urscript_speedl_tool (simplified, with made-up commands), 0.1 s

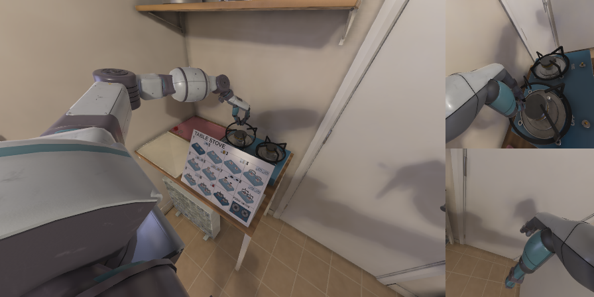R 651 443 162, 0 100 0, 71 0 71, 119, tips 21 -14 152, 30 130 154, 6 130 154. L 109 484 773, 4 100 1, -100 4 -7, 0, tips 22 -46 153, 29 -67 154, 6 -66 154. Base. Head 45 42. Camera 688, 0 67 74, 100 0 0

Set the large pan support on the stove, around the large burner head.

right: speedl(in_tool([0.000, 0.000, 0.000, 0.00, 0.00, 0.00]), a=5)
right: rq_move(0)
right: set_thumb([0.000, 0.000, 0.000])
right: set_index([0.000, 0.000, 0.000])
right: set_middle([0.000, 0.000, 0.000])
left: speedl(in_tool([0.018, 0.005, -0.010, 0.00, 0.00, 0.00]), a=5)
left: rq_move(255)
left: set_thumb([0.000, 0.000, 0.000])
left: set_index([0.000, 0.000, 0.000])
left: set_middle([0.000, 0.000, 0.000])
set_base([0.000, 0.000, 0.00])
set_head([0.00, 0.00])
